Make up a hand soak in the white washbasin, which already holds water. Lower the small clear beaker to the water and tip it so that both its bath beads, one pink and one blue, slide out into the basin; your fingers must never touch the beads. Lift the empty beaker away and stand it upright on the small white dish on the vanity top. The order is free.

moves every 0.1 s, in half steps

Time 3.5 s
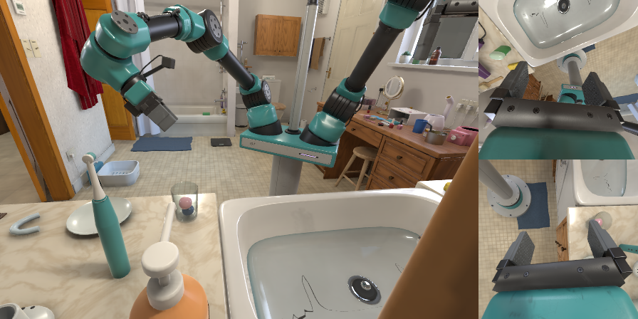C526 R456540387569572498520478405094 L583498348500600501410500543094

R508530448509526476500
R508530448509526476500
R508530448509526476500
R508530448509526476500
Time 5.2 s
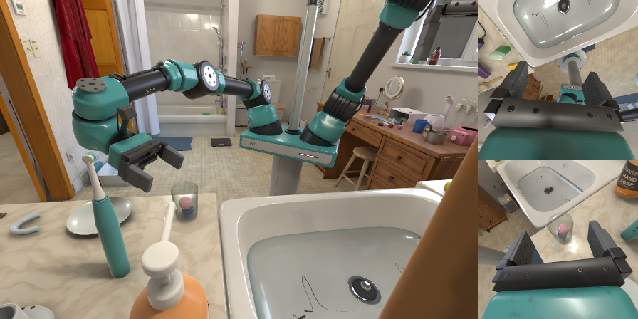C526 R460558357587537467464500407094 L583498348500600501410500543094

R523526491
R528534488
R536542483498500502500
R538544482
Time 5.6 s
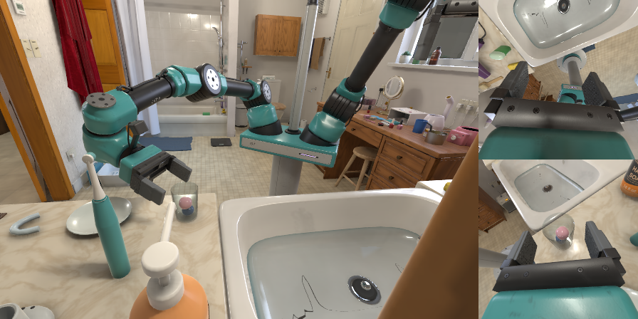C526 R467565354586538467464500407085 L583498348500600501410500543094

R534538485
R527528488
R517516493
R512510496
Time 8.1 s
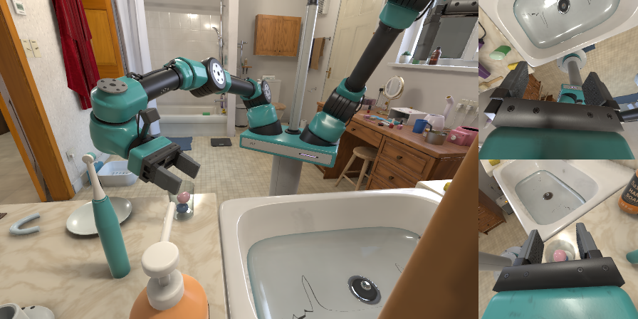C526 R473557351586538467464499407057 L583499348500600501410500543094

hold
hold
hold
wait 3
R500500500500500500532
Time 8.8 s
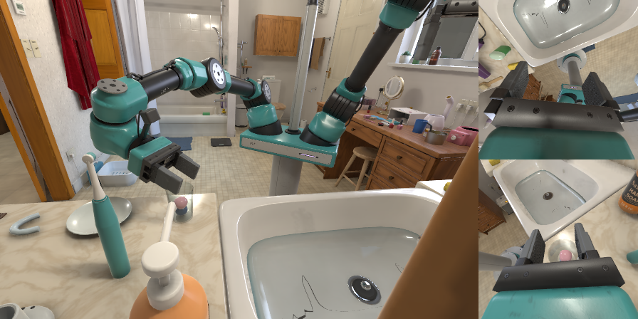C526 R473557351586538467464499407053 L583499348500600501410500543094

hold
hold
hold
hold
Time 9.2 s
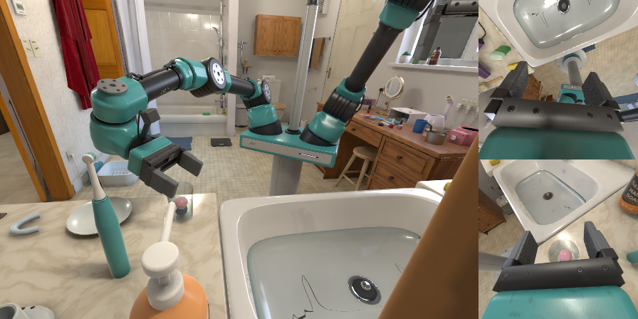C526 R473557351586538467464499407085 L583499348500600501410500543094

hold
R500502500
R498506500
R494516499
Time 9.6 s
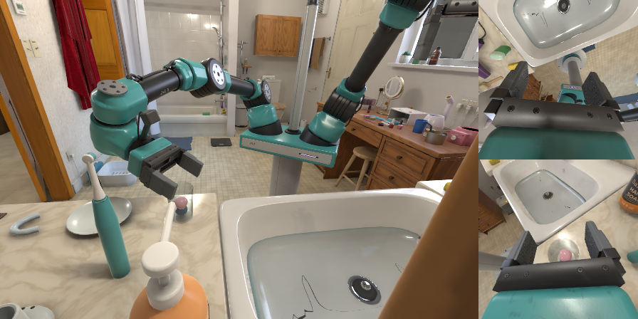C526 R473558351586538467464499407085 L583498348500600501410500543094

R492526499
R492536499
R492542499
R494544501502500498500
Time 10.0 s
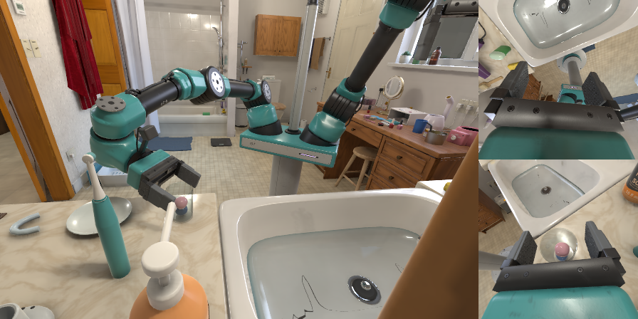C526 R471566351586538467464500407085 L583499348500600501410500543094

R496538501
R498530500500500500500
R500516500
R500508500
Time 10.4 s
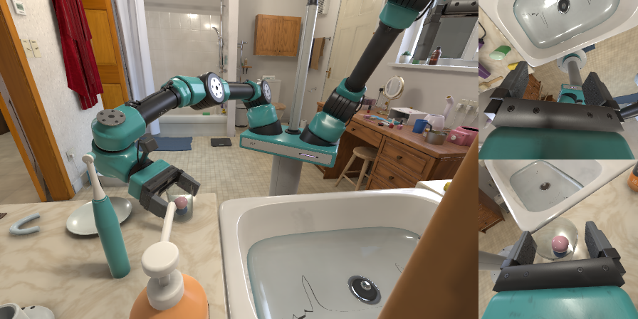C526 R471571351587537467464500407085 L583499348500600501410500543094

R500504500
hold
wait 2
R502500500500500500468
hold
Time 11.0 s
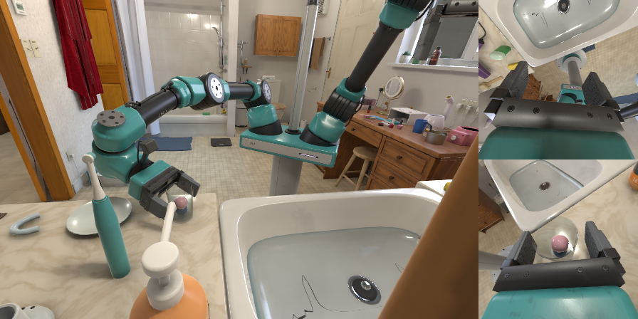C526 R471572351587538467464500407080 L583499348500600501410500543094

hold
hold
hold
hold
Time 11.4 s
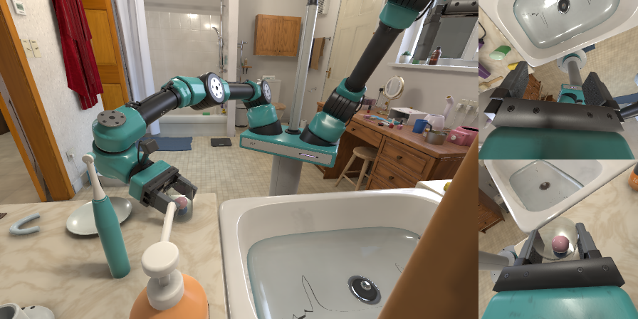C526 R471572351587538467464500407056 L583499348500600501410500543094

R500496500
R500490500500500500496
R500478500
R500462500
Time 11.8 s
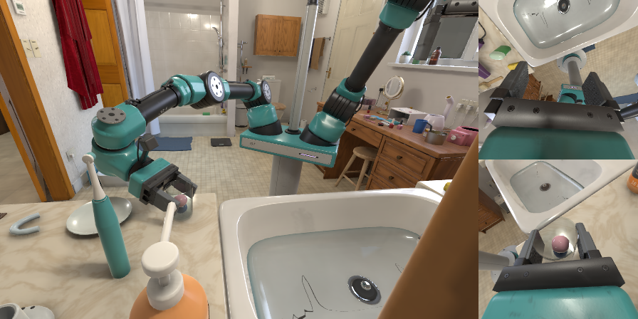C526 R471569351587538467464500407056 L583499348500600501410500543094

R498450500
R498448498
R500458498
R500468500
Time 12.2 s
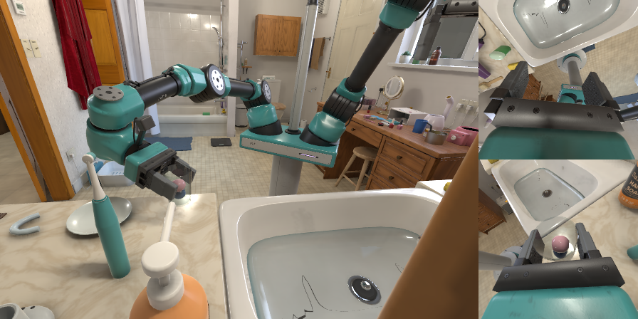C526 R471559351587538467464500407056 L583499348500600501410500543094

R500482502
R500494500
R500498500
R500500500
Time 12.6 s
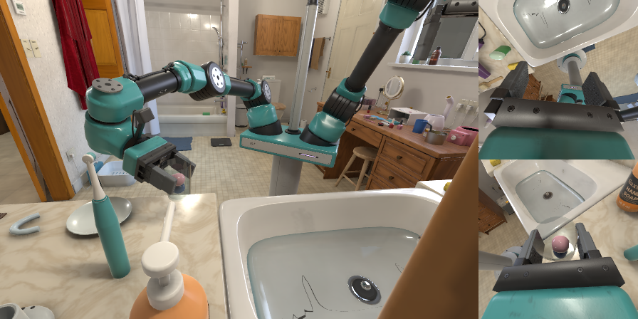C526 R471557351587538467464500407056 L583499348500600501410500543094

hold
R506502499500500502505
R516502500501498506500
R534504497502494512500
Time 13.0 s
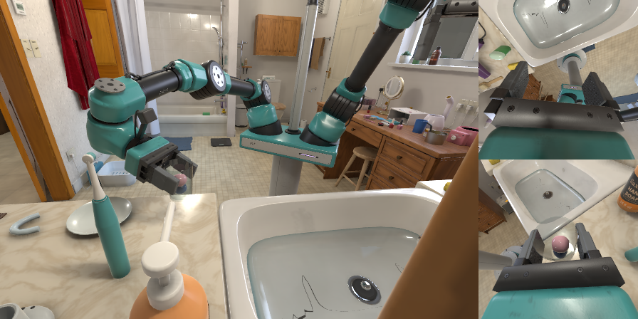C526 R472557351586539468465500406056 L583499348500600501410500543094

R556508494503490518500
R578510492504488524500
R594512492504486530500
R602514491505486534500
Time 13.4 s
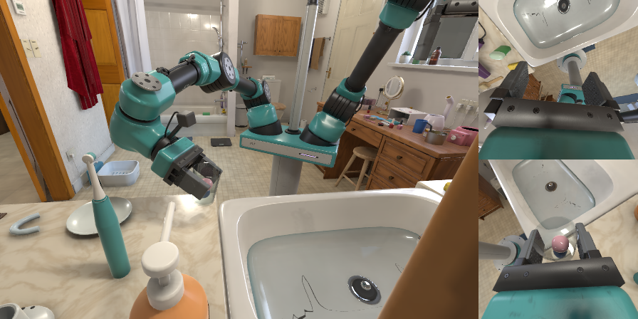C526 R488559349581554476473497404056 L583498348500600501410500543094

R602516491505484534500
R596518492505484534500
R590530493505484534500
R582546494505484534500
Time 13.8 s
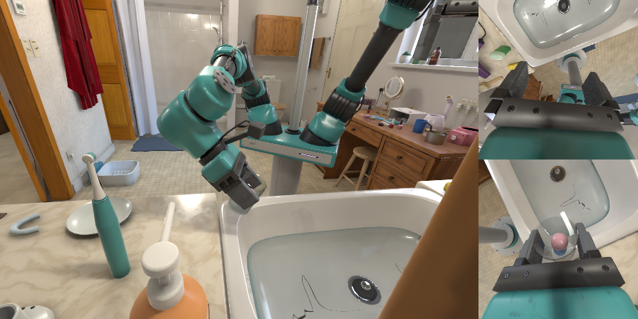C526 R509564347566574487486496401056 L583498348500600501410500543094

R570564494505484534500
R556576496505486534500
R546586497505486534500
R540588498505486534500
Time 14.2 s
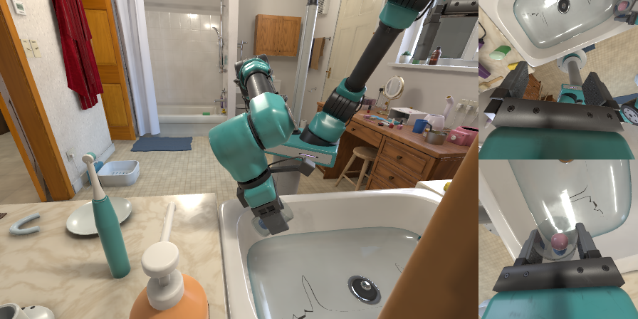C526 R522580346546589497499498400056 L583498348500600501410500543094

R530574498503490534500
R520558497501492536500
R508540499499496536500
R498526500497498537500
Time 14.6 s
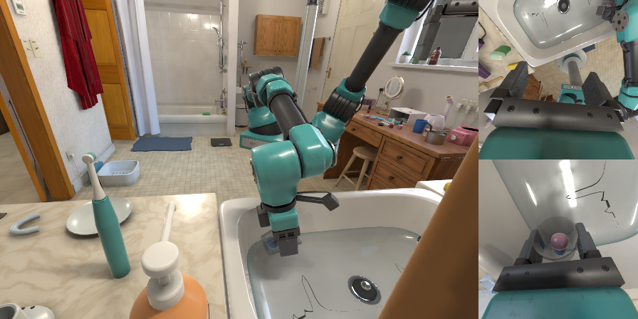C526 R527593345521598501505500400056 L583499348500600501410500543094

R494520499497500537500
R494518499497500537500
R492516499498500539500
R492514499498500539500
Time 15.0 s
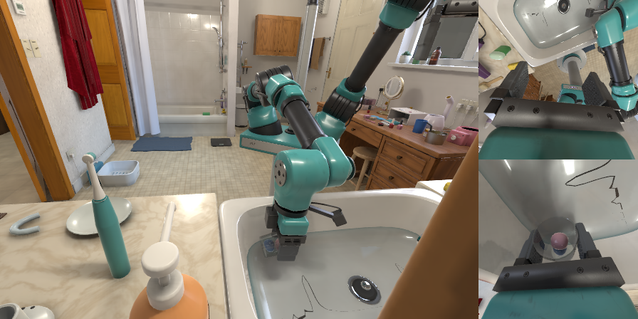C526 R525597345493600500505500400056 L583498348500600501410500543094

R494514501497500537500
R492510501497500537500
R494504499499500535500
R496500499499500535500
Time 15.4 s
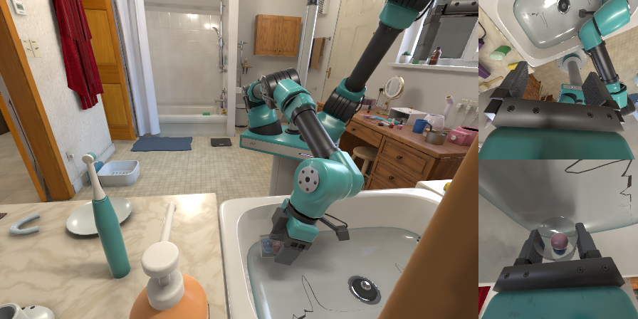C526 R524599345466594498505500400056 L583499348500600501410500543094

R494496499497500535500
R494494499497500533500
R494494501499500533500
R496494501499500533500
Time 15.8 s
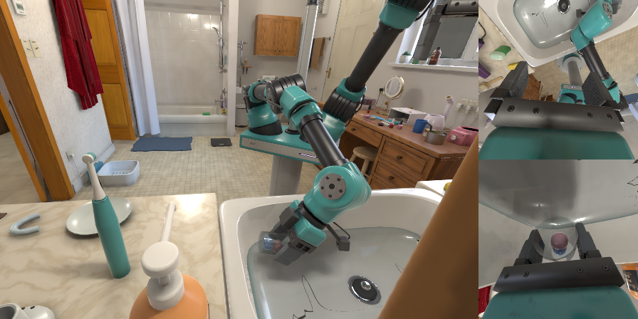C526 R523598345444583497505500400056 L583499348500600501410500543094

R496494501498500529500
R496496501499500522500
R496496501500500514500
R498498500499500508500
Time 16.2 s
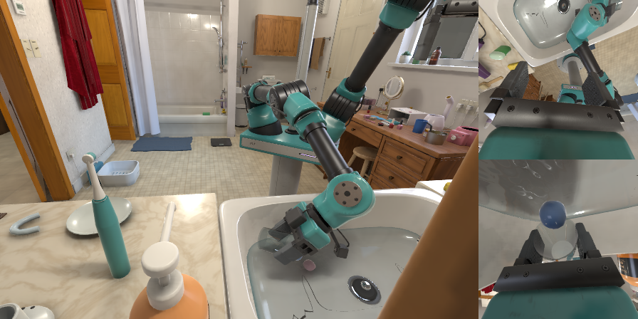C526 R522597345431572497505500400056 L583499348500600501410500543094

hold
R500500500500500502500
hold
hold
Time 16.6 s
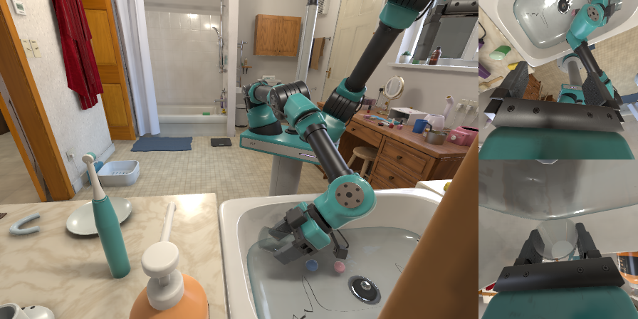C526 R522597345429570497505500400056 L583499348500600501410500543094

hold
R498492498497500496500
R496482499497502490500
R494466501494506485500
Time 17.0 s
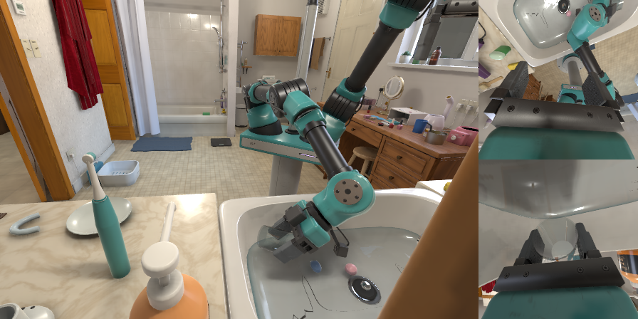C526 R521595345431573496504498400056 L583498348500600501410500543094

R492452501489508479500
R488438500486510474500
R484432498483512468500
R480430499483514468500
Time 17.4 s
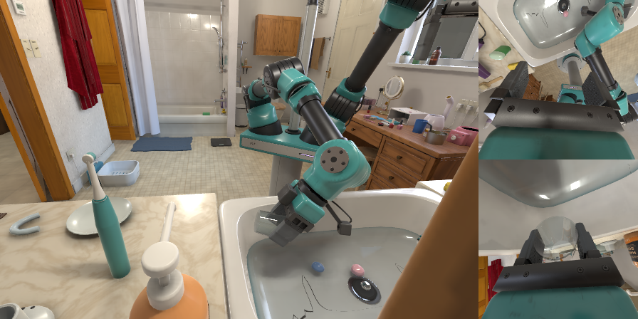C526 R519583345446584492496488401056 L583499348500600501410500543094

R476432500483514468500
R469436498483512468500
R464440499483512468500
R455450499485512468500
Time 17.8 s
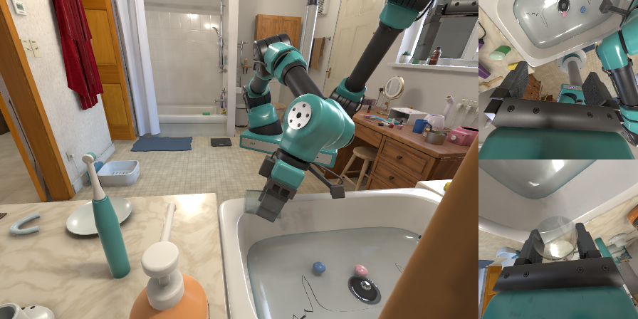C526 R512568345466593485482478404056 L583499348500600501410500543094

R449460499485512468500
R441474499483512470500
R435484500483512470500
R429492498483512468500
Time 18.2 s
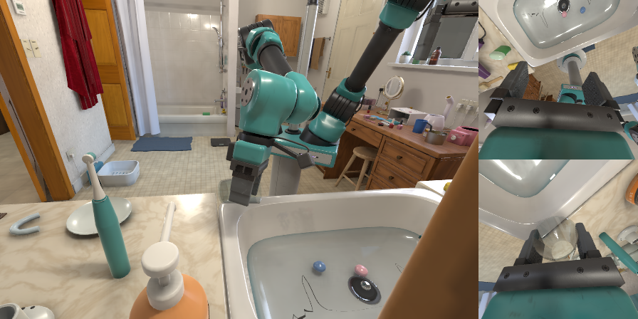C526 R500562345487596475467472410056 L583499348500600501410500543094

R427494499483514468500
R425496501483514468500
R427494501483512468500
R427492499483512468500
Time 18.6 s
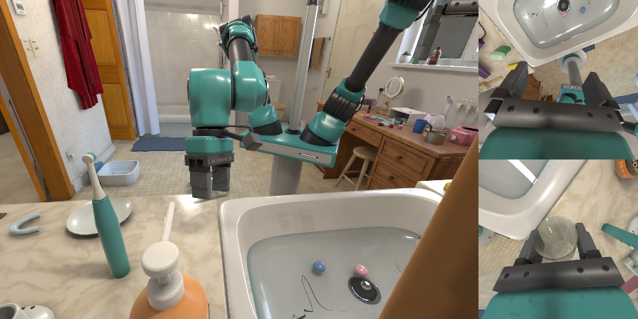C526 R483561345507593463452471418056 L583499348500600501410500543094

R429494498483512468500
R427494499483512468500
R427494499483512470500
R427496499483512470500
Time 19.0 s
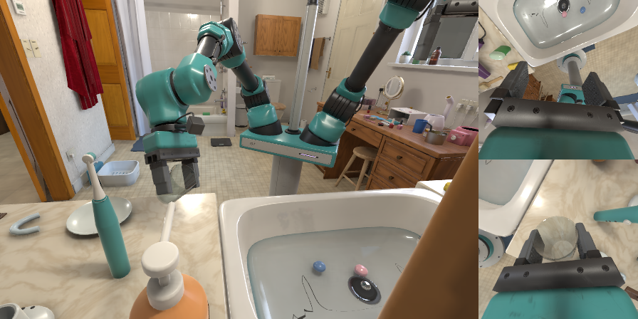C526 R468560345524583450438474426056 L583499348500600501410500543094

R425498499483512468500
R427498501483512468500
R427498501483512468500
R427500499483512468500
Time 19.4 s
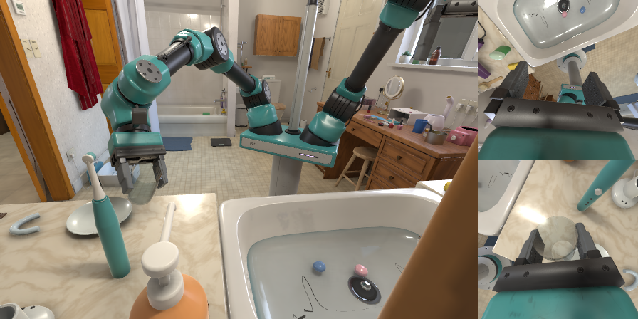C526 R451559345537569437426481436056 L583498348500600501410500543094

R425502499483512468500
R427506499483512468500
R429514500483512468500
R437516501484512472500
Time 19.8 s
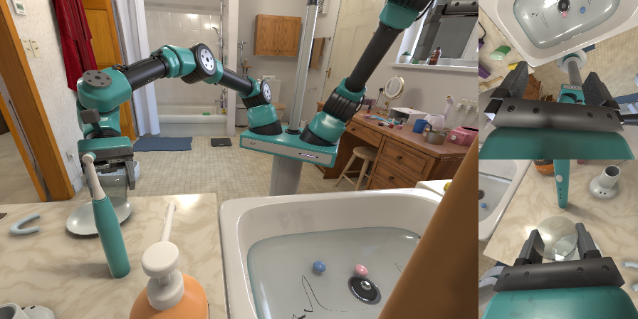C526 R435561345545550426417493445056 L583499348500600501410500543094

R447516500487510478500
R464514499491508483500
R476510500494504489500
R488504500
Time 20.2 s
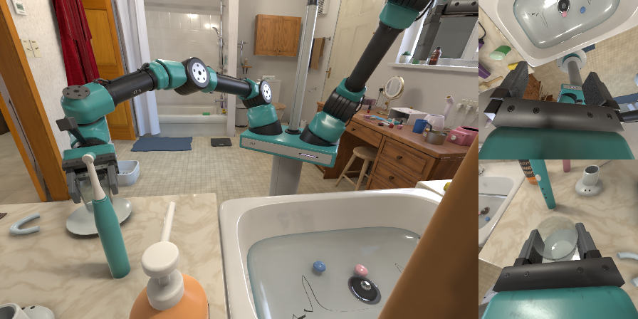C526 R426563345546538420414500450056 L583498348500600501410500543094

hold
hold
hold
R502504500
